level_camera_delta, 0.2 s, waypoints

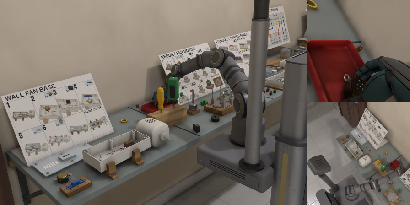R 4 680 1727, 1 100 -3, -90 2 43, 48, tips 13 9 105, 18 69 105, 4 70 105. Base. Camera 703, -2 36 93, 100 5 0

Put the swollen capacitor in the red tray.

R500450500501500500490t500505500i500495500m500495500 B501500500
